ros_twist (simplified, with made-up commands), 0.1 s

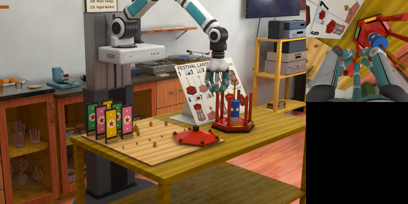R 672 70 187, 2 -1 -100, 96 -29 2, 29, tips 0 -23 146, 21 -7 146, 13 18 146, -14 19 146, -21 -7 146. Base. Camera 1926 -1450 605, -73 65 -24, 67 75 0

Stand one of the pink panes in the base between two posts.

twist: {linear: {x: -0.097, y: -0.044, z: 0.115}, angular: {x: 0.00, y: 0.00, z: 0.00}}
gripper: {position: 0.046}
thumb: {thumb_x: 0.000, thumb_y: -0.012, thumb_z: 0.004}
index: {index_x: 0.000, index_y: 0.000, index_z: 0.000}
middle: {middle_x: 0.000, middle_y: 0.000, middle_z: 0.000}
ring: {ring_x: 0.000, ring_y: 0.000, ring_z: 0.000}
little: {little_x: 0.000, little_y: 0.000, little_z: 0.000}
cmd_vel: {linear: {x: 0.000, y: 0.000}, angular: {z: 0.00}}
